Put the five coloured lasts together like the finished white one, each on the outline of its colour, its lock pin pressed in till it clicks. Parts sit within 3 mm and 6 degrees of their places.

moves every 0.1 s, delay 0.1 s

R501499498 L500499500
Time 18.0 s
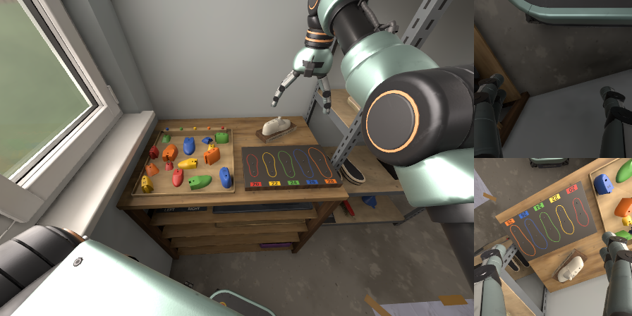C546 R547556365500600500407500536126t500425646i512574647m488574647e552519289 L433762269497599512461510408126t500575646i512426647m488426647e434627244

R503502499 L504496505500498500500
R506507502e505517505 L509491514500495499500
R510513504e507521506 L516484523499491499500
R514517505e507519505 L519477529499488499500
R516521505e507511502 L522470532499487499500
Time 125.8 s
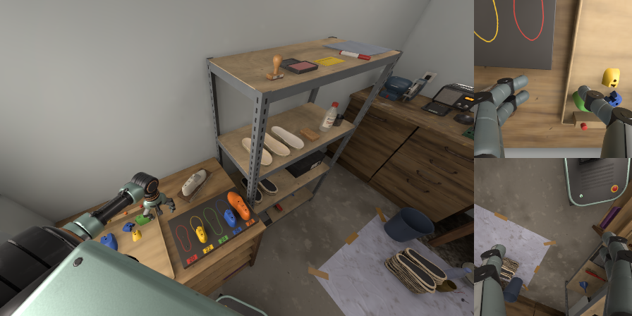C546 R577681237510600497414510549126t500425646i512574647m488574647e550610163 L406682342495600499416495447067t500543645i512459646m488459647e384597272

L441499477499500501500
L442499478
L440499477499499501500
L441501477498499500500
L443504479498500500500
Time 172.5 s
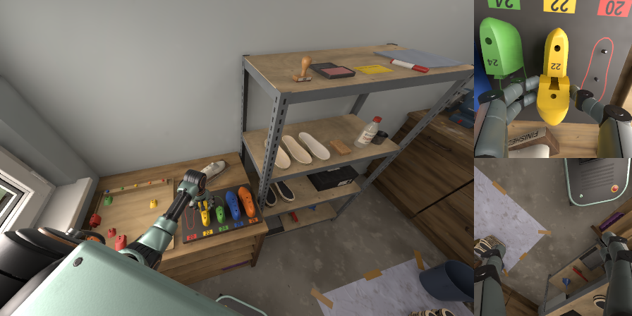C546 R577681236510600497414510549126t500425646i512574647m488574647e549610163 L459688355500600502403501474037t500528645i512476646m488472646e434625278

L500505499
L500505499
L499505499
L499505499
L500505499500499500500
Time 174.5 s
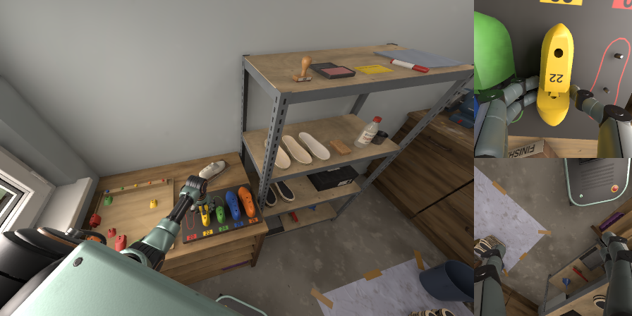C546 R577681236510600497414510549126t500425646i512574647m488574647e549610163 L459697355500600502404501473037t500528645i512476646m488472646e435625278

hold
Lt500490498i500507499m500509498
Lt500499500i500501500m500501500
Lt500501500i500499500m500499500
Lt500502500i500497500m500497500
Lt500503500i500496500m500496500
Lt500508500i500490500m500492500
Lt500512500i500487500m500491500
Lt500509500i500489500
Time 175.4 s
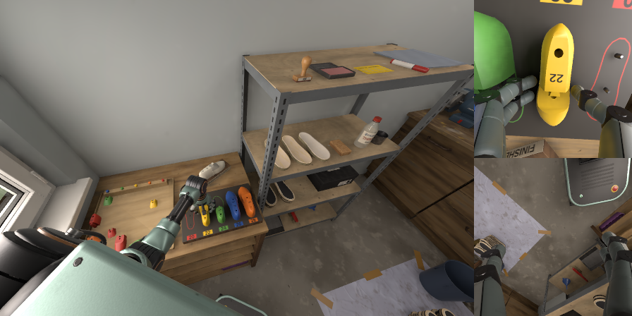C546 R577681236510600497414510549126t500425646i512574647m488574647e549610163 L459697355500600502404501473056t500538646i512466647m488463647e435625279

hold
Lt500501500
Li500498500m500499500
Li500498500
L500498500i500498500
L500496500
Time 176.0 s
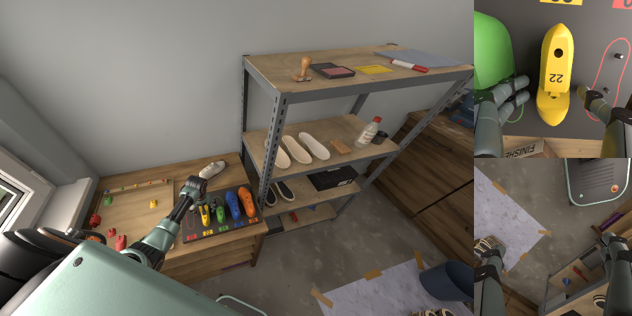C546 R577681236510600497414510549126t500425646i512574647m488574647e549610163 L459697355500600502404501473065t500542645i512460647m488460646e435625279

L500493499
L500488499
L497481499
L492474500
L480472500
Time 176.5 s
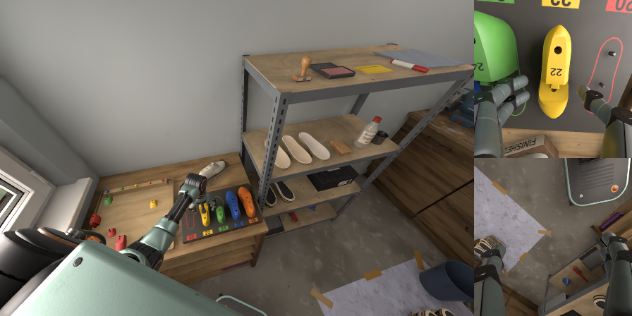C546 R577681236510600497414510549126t500425646i512574647m488574647e549610163 L459692355500600503404501473066t500542645i512459647m488460646e434625278

L465476501i500501500
L451484500499499500500
L441492499
L439498495500499500500
L438500490500499500500
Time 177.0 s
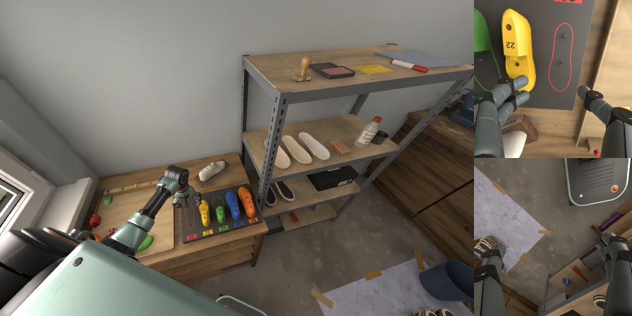C546 R577681236510600497414510549126t500425646i512574647m488574647e549610163 L436682355500600502404500472066t500542645i512459647m488460646e408616278

L439499485500499500500
L440499483500499500500
L440499482499498500500
L440499481
L440499480
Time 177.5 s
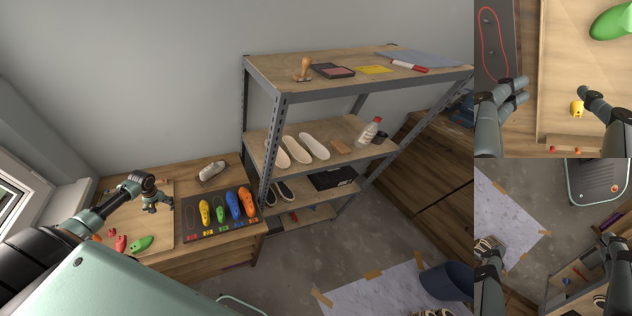C546 R577681237510600497414510549126t500425646i512574647m488574647e550610163 L407683349500600501405500470065t500542645i512459647m488460646e387600275

L440499479500499500500
L443499479
L443500479500499500500
L443502479499499500500
L442505479499499500500
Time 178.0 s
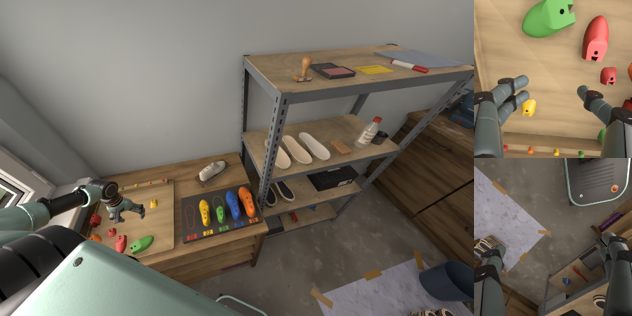C546 R577681237510600497414510549126t500425646i512574647m488574647e550610163 L372683338500600501405500468065t500542645i512459647m488460646e372573276

L449510482500499500500
L457516484
L468520487500499500500
L482522491
L493518496
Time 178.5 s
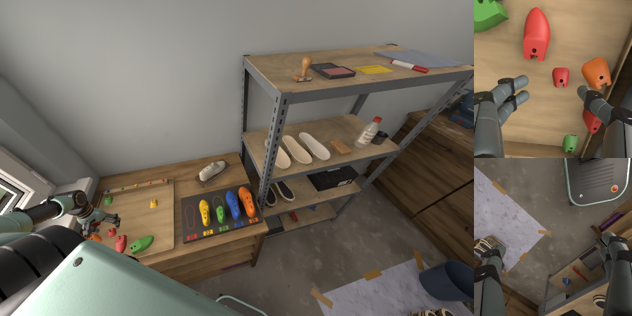C546 R577681237510599497414510549126t500425646i512574647m488574647e550610163 L350690330501600501406501467065t500542645i512459647m488460646e375581273

L500508499
hold
hold
L500499499
hold
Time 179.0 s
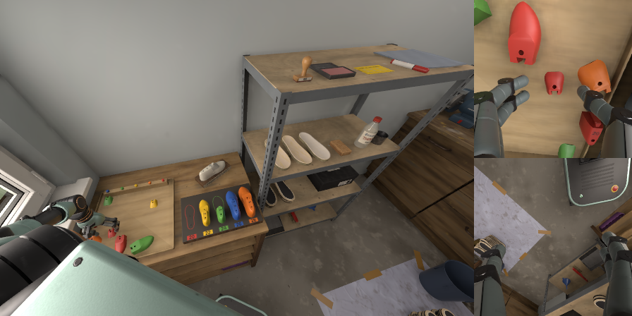C546 R577681236510599497414510549126t500425646i512574647m488574647e550610163 L348695329501600500406501467065t500542645i512459647m488460646e378588273

hold
L501506500t500508500i500492500m500491500
L501512500500499501500t500517500i500483500m500483500
L502514500t500522500i500476500m500476500
L501510500t500526500i500474500m500474500
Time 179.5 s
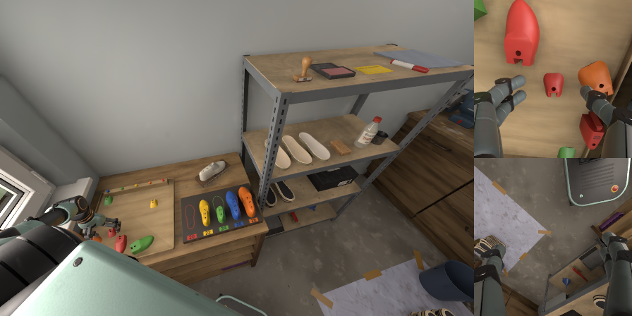C546 R577681237510600497414510549126t500425646i512574647m488574647e550610163 L348698329500600500406500466088t500553646i512448647m488448647e381592275

L501505499
L499503497499500500500
L499503496t500512496
L501502495t500509496
L503501492t500508496
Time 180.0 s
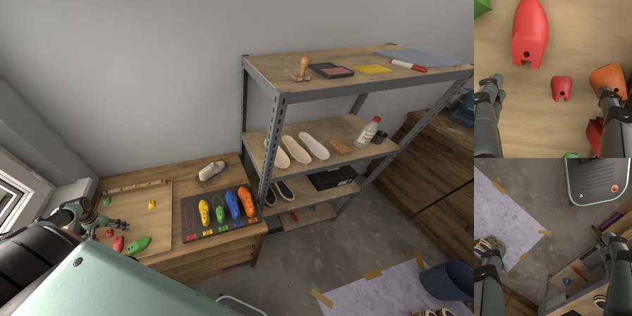C546 R576681237509600497414509549126t500425646i512574647m488574647e549610163 L348700330499600500406499466126t500572647i512426647m488426647e382594276

L506501489t500507496
L509500489
L510499490t500504498
L511499491t500498501
L511499491t500496502
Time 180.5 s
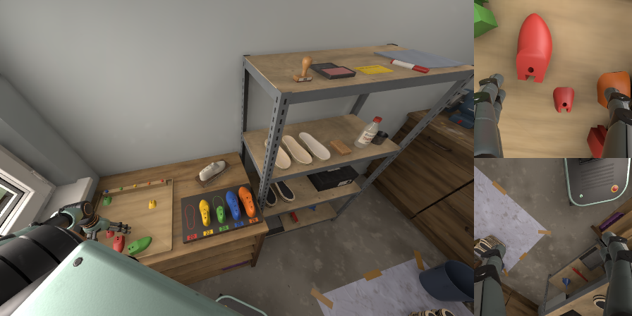C546 R577681237510599497414510549126t500425646i512574647m488574647e550610163 L353700325500600499406499466126t500580643i512426647m488426647e379590270

L512498492
L511498492
L509499493
L507499494t500499501
L505499496
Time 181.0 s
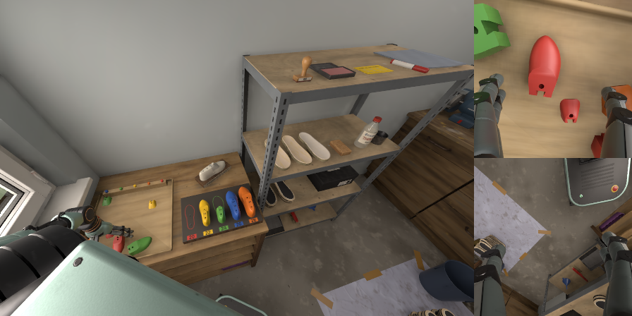C546 R577681237510599497414510549126t500425646i512574647m488574647e550610163 L357700321500600500406500466126t500576645i512426647m488426647e376587267

hold
L501497500
L501494500
L501491500
L500491499
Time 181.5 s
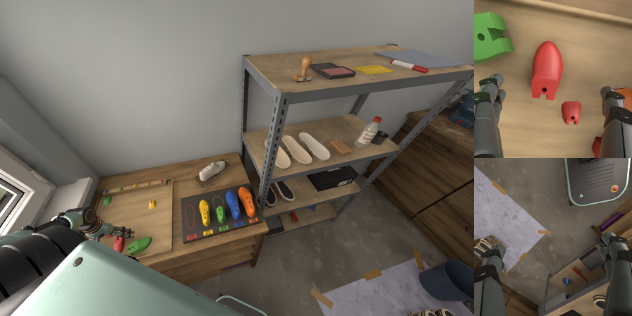C546 R577681237510599497414510549126t500425646i512574647m488574647e550610163 L358700320500600500406500466126t500575646i512426647m488426647e375585267

L501494499
hold
hold
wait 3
L501498500
hold
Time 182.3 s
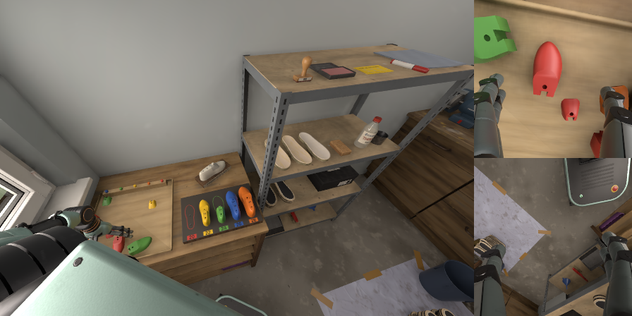C546 R577681237510599497414510549126t500425646i512574647m488574647e550610163 L358697320500600500406500466126t500575646i512426647m488426647e374582267

hold
L502499500
hold
L500498499t500496500i500504500m500505500
L493495497501497500500t500488500i500512500m500512500
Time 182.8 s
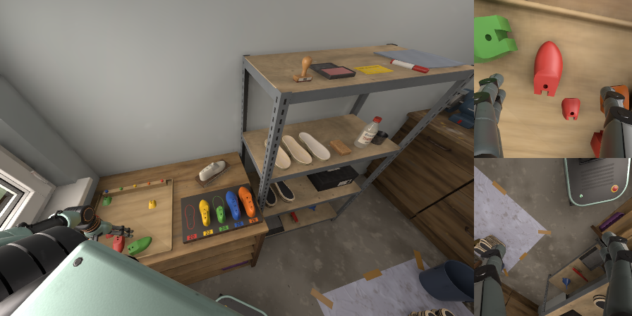C546 R577681237510599497414510549126t500425646i512574647m488574647e550610163 L358697320500600500406500466126t500574646i512427647m488427647e374582267

L484493494501494500500
L475494490501487499500t500491499i500510499m500510499
L470495489501481499500t500493499i500510499m500510499
L472498488501481499500t500494500i500511500m500511500
L479499491501486500500t500494500i500512500m500512500
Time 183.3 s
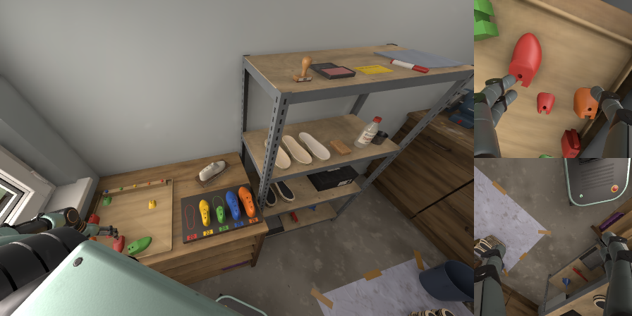C546 R577681237510599497414510549126t500425646i512574647m488574647e550610163 L347695317501600501415502447099t500560645i512444647m488444646e372579268

L488500494500492500500t500493500i500512500m500512500
Lt500492500i500512500m500512500
Lt500492500i500511500m500511500
Lt500492500i500505500m500505500
Lt500491500i500504500m500505500
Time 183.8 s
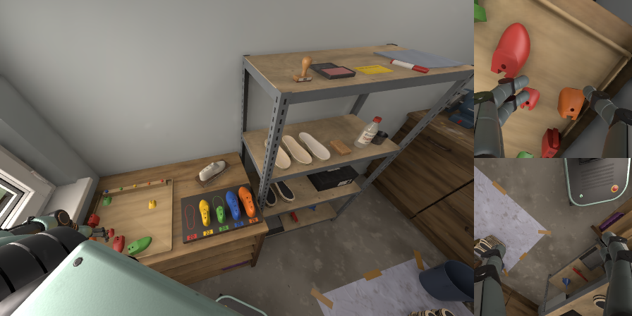C546 R577681237510599497414510549126t500425646i512574647m488574647e550610163 L342695315502600502421502438069t500548646i512462647m488462647e373581267

Lt500491500
Lt500502500m500501500
Lt500495499i500507499m500507499
Lt500499500i500501500m500501500
Lt500490499i500505499m500505499
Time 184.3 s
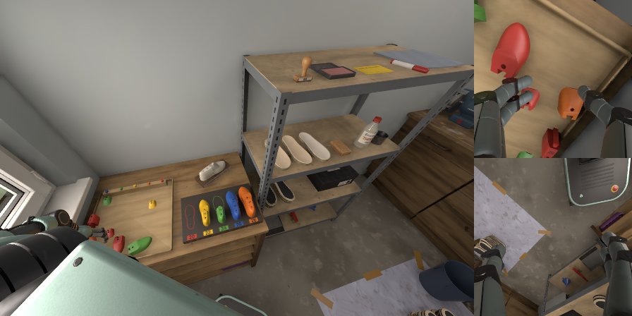C546 R577681237510599497414510549126t500425646i512574647m488574647e550610163 L342695315502600502421502438058t500541645i512466646m488466646e373581267

Lt500497500i500498500m500498500
Lt500498500
Lm500497501
L501498500t500503500i500496500m500496500
L505493504t500511500i500488500m500488500
L510488509500501500500t500519500i500480500m500481500
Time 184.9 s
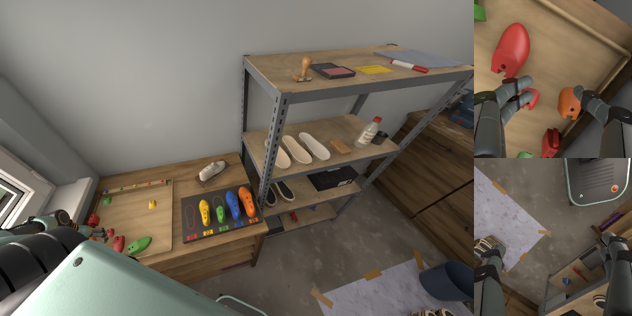C546 R577681237510599497414510549126t500425646i512574647m488574647e550610163 L343695315501600502421502438058t500538645i512463646m488463646e373579268

L508490518500505501500t500521500i500475500m500475500
L502497526499509501500t500526500i500476500m500476500
L498503529499510501500t500520500i500481500m500480500
L498505524499509501500t500512500i500488499m500488499
L500504513499506501500t500505500i500494500
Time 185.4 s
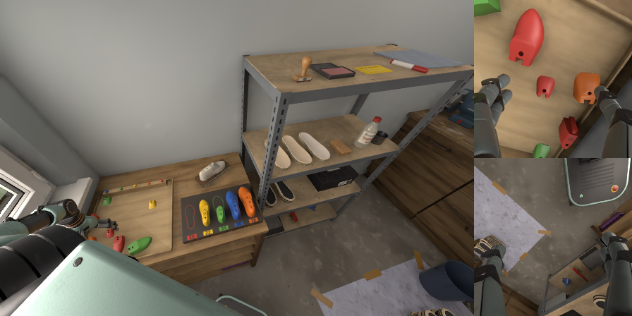C546 R577681237510599497414510549126t500425646i512574647m488574647e550610163 L344693325501600501415501447121t500570646i512432647m488432647e375584272

L501501504t500502500i500498500
Lm500499500
hold
hold
L500505500500499500500
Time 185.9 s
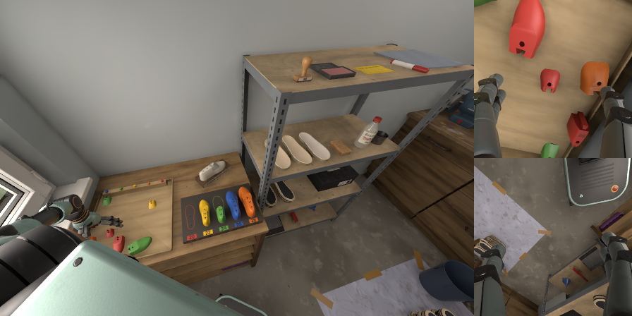C546 R577681237510600497414510549126t500425646i512574647m488574647e550610163 L344694329500600500413500452126t500575646i512426646m488426646e379588275

L500512500
L501514500500499500500
L501511500
L501506499
hold
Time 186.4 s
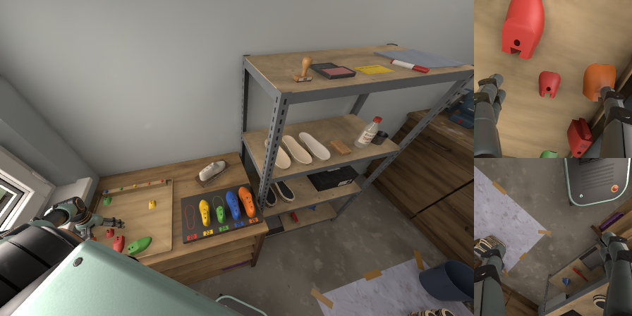C546 R577681236510600497414510549126t500425646i512574647m488574647e550610163 L344700329500600500413500450126t500576645i512426647m488426646e384595278

L503501498
L505501497
L508500495
L511500492
L513500491t500497501
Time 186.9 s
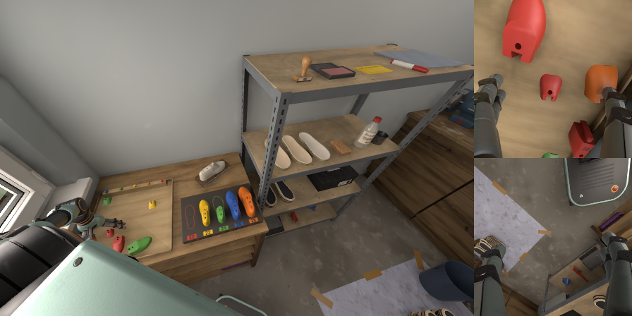C546 R577681236510599497414510549126t500425646i512574647m488574647e550610163 L345700328499600499413499451126t500577645i512426647m488426646e382594276

L514500491
L514500492t500496501
L514500493
L514500493
L514500492t500497502
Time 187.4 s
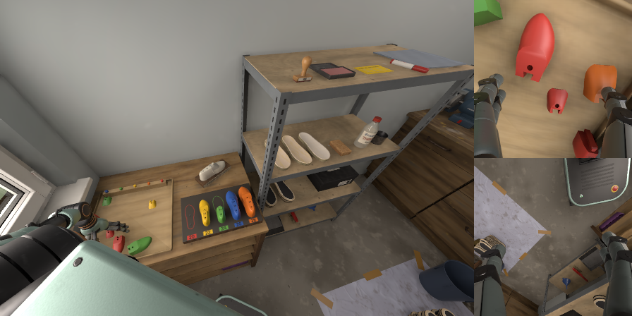C546 R577681237510600497414510549126t500425646i512574647m488574647e550610163 L352700324499600500413499451126t500576645i512426647m488426646e378589269

L514500491
L514500492t500496502
L513500493
L511500494
L507501496
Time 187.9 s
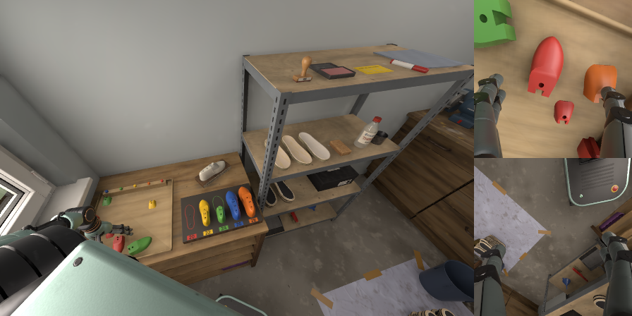C546 R577681237510600497414510549126t500425646i512574647m488574647e549610163 L357700321499600500413499451126t500575645i512426647m488426646e375586267

L504500498
L503498499
L502496499
L501493499t500497501
L501492499
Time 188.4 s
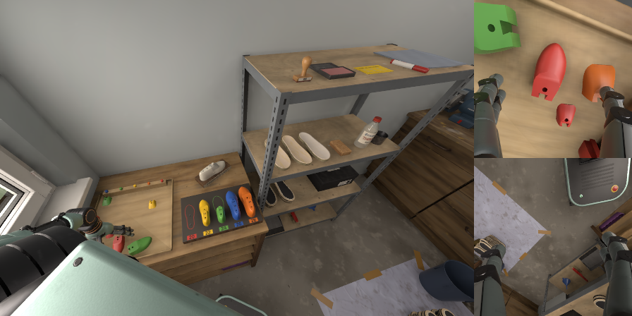C546 R577681237510599497414510549126t500425646i512574647m488574647e550610163 L359699320499600500413499450126t500573646i512426647m488426646e374583267

L501494499t500502499
Lt500503499
hold
hold
L497496497500496500500t500493500i500508500m500508500
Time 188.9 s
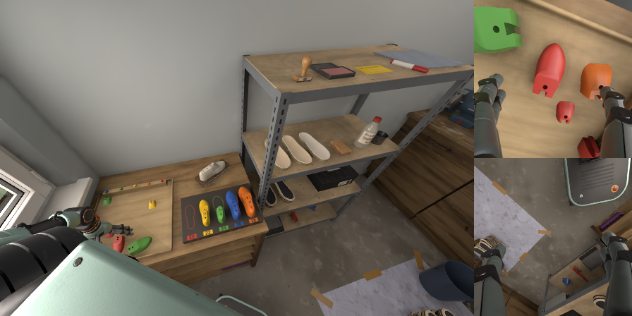C546 R577681237510599497414510549126t500425646i512574647m488574647e550610163 L359697320500600500413500450126t500575646i512426647m488426646e373581267

L493493496500491500500t500488500i500512500m500513500
L493494496501482500500t500489500i500511500m500512500
L495497497501473500500t500491500i500511500m500511500
L496498497500466500500t500494500i500511500m500512500
L496498497500462500500t500495500i500511500m500512500
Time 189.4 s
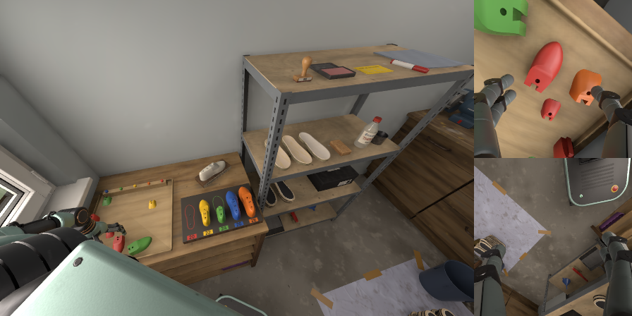C546 R577681237510599497414510549126t500425646i512574647m488574647e550610163 L355696318500600500438500422099t500560646i512444647m488444647e372578268

L496498497500459500500t500494499i500511500m500511500
L496498497500458500500t500493499i500511500m500512500
L495498498501459500500t500492500i500511500m500512500
L495498497501459500500t500492500i500511500m500505500
L496498497500459500500t500491500i500505500m500505500
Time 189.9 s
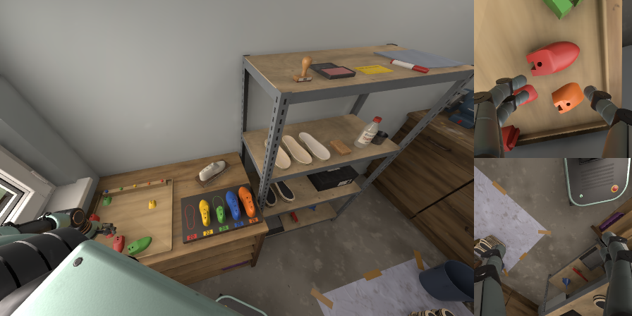C546 R577681237510599497414510549126t500425646i512574647m488574647e550610163 L353695317500600501508501400072t500549646i512460647m488461647e372577267

L496499497500458500500t500491500i500504500
L496499497501458500500t500491500m500503500
L495499496501458500500t500499500i500504500m500504500
L495498497500459500500t500494499i500508499m500508499
L496498497500459500500t500497500i500502500m500502500
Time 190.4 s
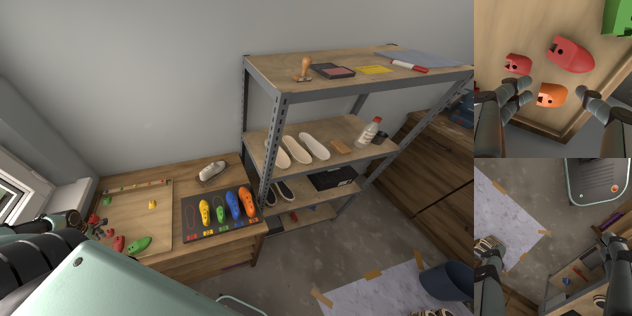C546 R577681237510599497414510549126t500425646i512574647m488574647e550610163 L350695316499600501569502428059t500540646i512465647m488465647e371576267

L496499497500458500500t500489499i500505499m500505499
L496499497500458500500t500499500i500496500m500496500
L496499497500458500500
L495498497500459501500
L495498497500459501500t500502500
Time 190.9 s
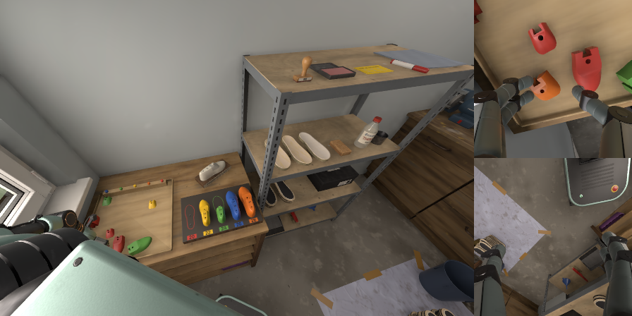C546 R577681237510599497414510549126t500425646i512574647m488574647e550610163 L347695314499600500600501495053t500535645i512465646m488465646e371576267

L496499498500460501500
L496499498500463500500
L496499498500468500500
L497500497500476500500
L497500497500482501500
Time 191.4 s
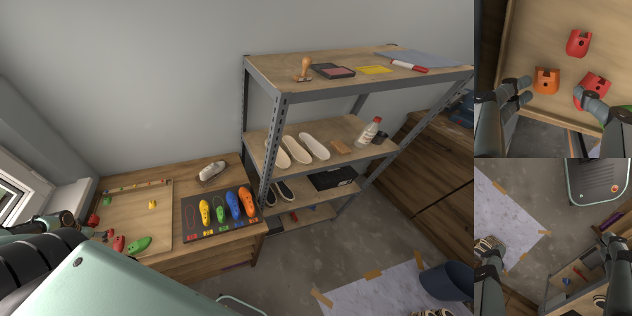C546 R577681237510599497414510549126t500425646i512574647m488574647e550610163 L344695313499600499580502560055t500536645i512464646m488464646e372577267

L498500498500490501500
L500499500
hold
hold
hold
L498505500500501500500
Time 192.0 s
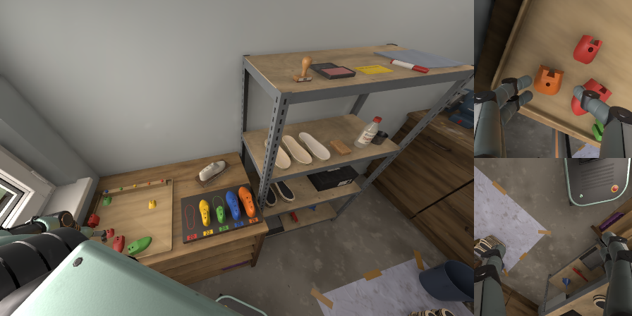C546 R577681237510599497414510549126t500425646i512574647m488574647e550610163 L344695313498600499574502567055t500537645i512464646m488464646e372578267

L495511501500502500500
L496516500500502500500
L497517500500502500500
L499513500
L501509500
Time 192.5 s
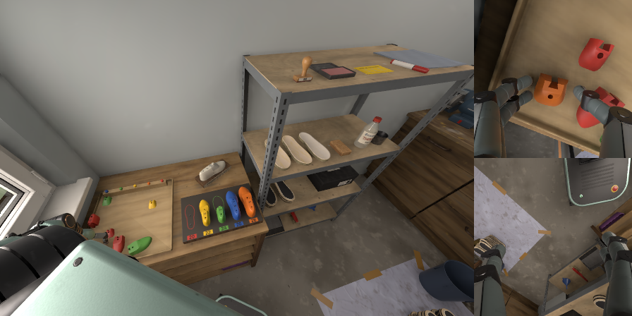C546 R577681237510599497414510549126t500425646i512574647m488574647e550610163 L342703313499600499576502564055t500537645i512464646m488464646e378590267

L501504500
hold
hold
Lt500491500i500508500
Lt500490500
Lt500491500i500507500
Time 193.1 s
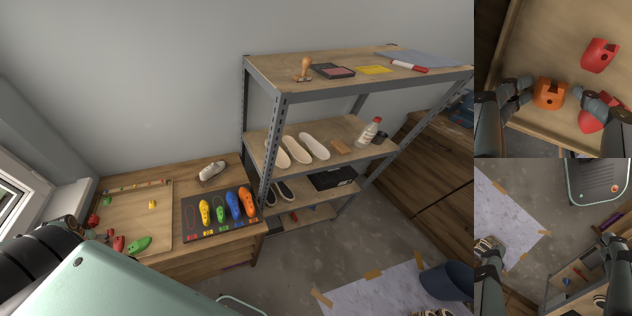C546 R577681237510599497414510549126t500425646i512574647m488574647e550610163 L342704313498600499577502564049t500532645i512468647m488464646e379592268

Li500507500
Li500507500
Lt500498500i500507500
Lt500496500i500507500
Lt500494499i500508499
Lt500493499i500509498
Lt500491498i500511497
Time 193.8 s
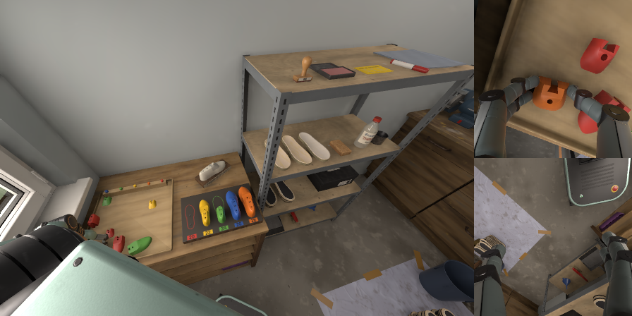C546 R577681237510599497414510549126t500425646i512574647m488574647e550610163 L342704313498600499576502564040t500526646i512474648m488464646e379592268

Lt500491498
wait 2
L501498499
L501497499
L500493500
L501489501
L507482503
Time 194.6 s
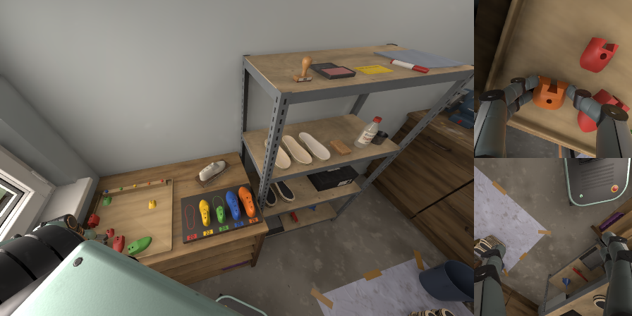C546 R577681237510599497414510549126t500425646i512574647m488574647e550610163 L342702313498600499576502564040t500526646i512474648m488464646e377589267

L515477504
L528476508500502500500
L541479512500506500500
L553482516500518499500
L561486519499531499500
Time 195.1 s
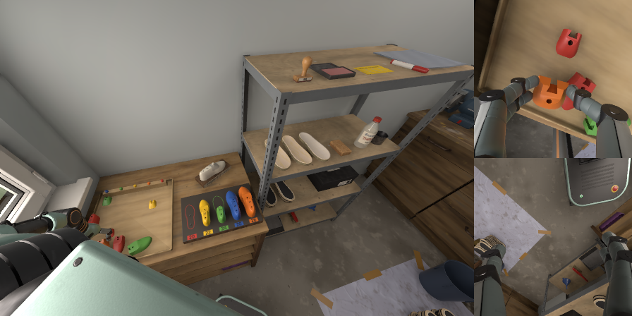C546 R577681237510599497414510549126t500425646i512574647m488574647e550610163 L352693317497600499579502561040t500526646i512474648m488464646e371573269

L563490520499537500500
L563492520500538500500
L562493519500538499500
L563494520500538499500
L563494520500537500500
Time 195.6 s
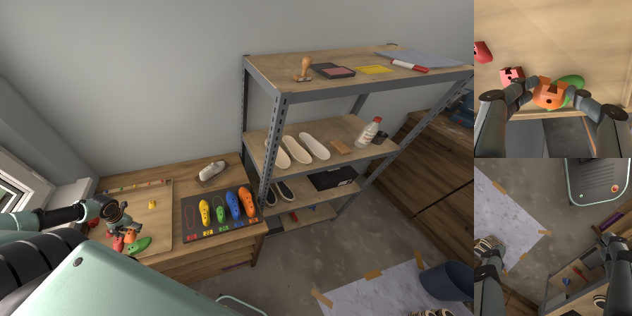C546 R577681236510599497414510549126t500425646i512574647m488574647e550610163 L388688328498600500600502495040t500526646i512474648m488464646e373579270

L564494520500538500500
L563495520500538500500
L564495521500539500500
L565494520500538500500
L563494519500538501500
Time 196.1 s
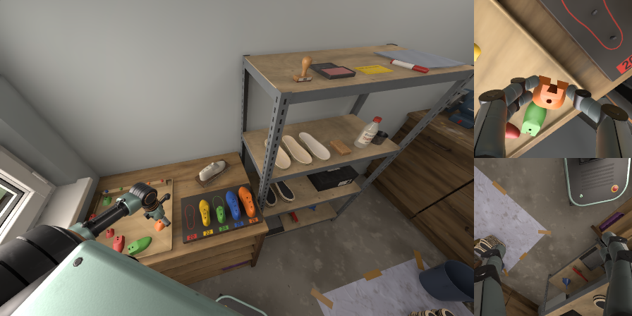C546 R577681237510599497414510549126t500425646i512574647m488574647e550610163 L418686337498600501578502437040t500526646i512474648m488464646e389604267

L564495520500539501500
L563495520500538500500
L563494520500538500500
L562494519500538501500
L562495519500538501500
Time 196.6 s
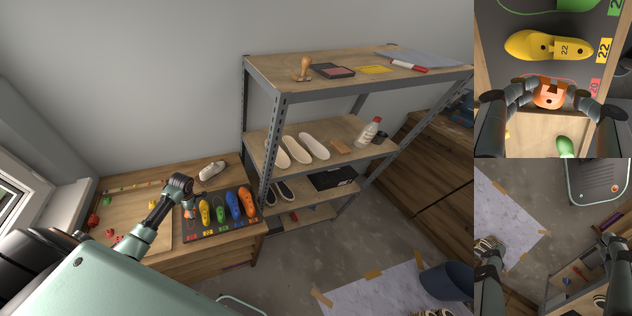C546 R577681237510599497414510549126t500425646i512574647m488574647e549610163 L451683348499600502519502402040t500526646i512474648m488464646e423624272

L564494520501539500500
L562494519501538500500
L562494519501539500500
L561495519500538500500
L559496519501537500500
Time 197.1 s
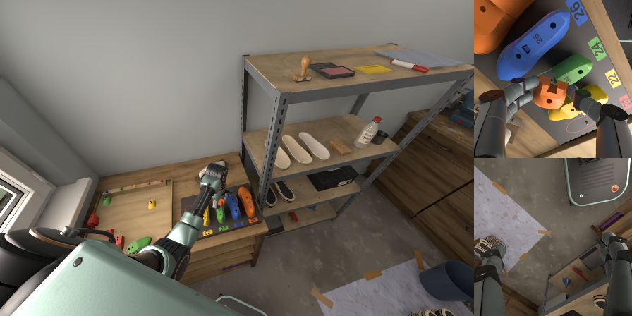C546 R576681236510600497414510549126t500425646i512574647m488574647e549610163 L484680358500600503451503413040t500526646i512474648m488464646e456624282

L554497517501534500500
L548498515501530500500
L537501511501520500500
L526504508501511500500
L513503504
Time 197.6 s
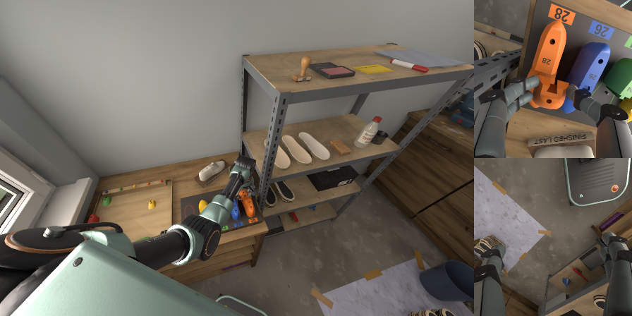C546 R576681236509600497414510549126t500425646i512574647m488574647e549610162 L511680366501600503412502452040t500526646i512474648m488464646e475613294

L504500501500501499500
hold
hold
hold
L499499499
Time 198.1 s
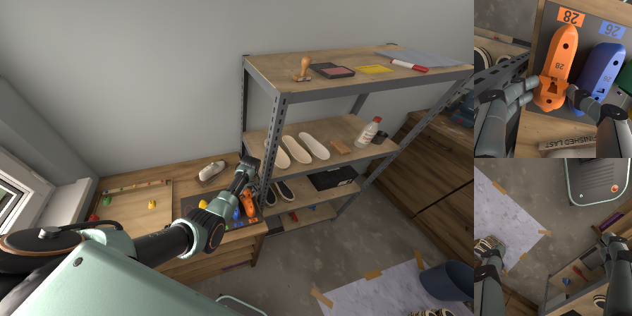C546 R576681236509600497414510549126t500425646i512574647m488574647e549610162 L515681368501600503411502455040t500526646i512474648m488464646e477611296

L499500499
L498502500501500499500
L498503500
L499504500
L500504499
L500503498
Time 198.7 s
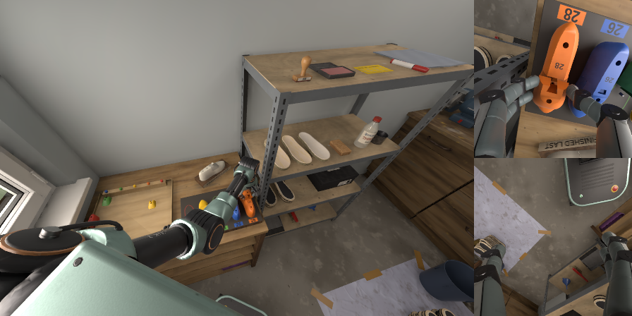C546 R576681236509600497414510549126t500425646i512574647m488574647e549610162 L515683368502600504411504455040t500526646i512474648m488464646e476611296

L500502498
L500501498
L499501499
L499503499
L499504499
